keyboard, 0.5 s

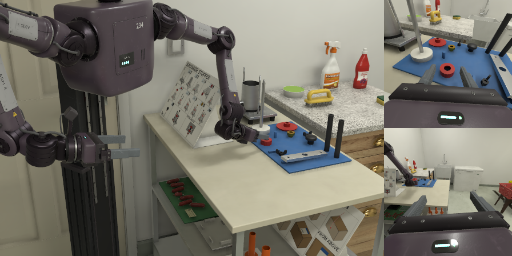R -162 486 1038, 90 14 40, 42 -12 -90, 110. L 285 760 1735, 75 34 57, 61 0 -79, 61. Base. Camera 821, 0 39 92, 100 0 0

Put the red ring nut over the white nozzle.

L> d21 f26 w16
